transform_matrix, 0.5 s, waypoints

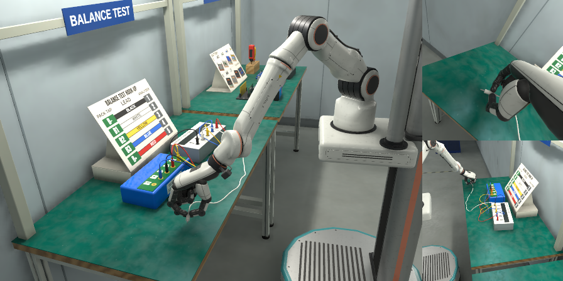R 587 511 48, 8 13 -99, 99 12 9, 0, tips 24 54 154, 27 78 156, 9 64 89, -15 61 79, -31 60 72. Base. Camera 229 1411 756, 26 -87 -42, -96 -26 -5
matrix: -0.135 0.988 0.078 0.587 0.983 0.124 0.134 0.511 0.123 0.095 -0.988 0.048; gripper: 0.000; thumb: 0.024 0.054 0.154; index: 0.027 0.078 0.156; middle: 0.009 0.064 0.089; ring: -0.015 0.061 0.079; little: -0.031 0.060 0.072
base: 0.000 0.000 0.000

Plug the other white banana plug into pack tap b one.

matrix: -0.407 0.859 0.310 0.597 0.889 0.451 -0.082 0.492 -0.210 0.242 -0.947 0.108; thumb: 0.026 0.067 0.148; index: 0.028 0.066 0.150
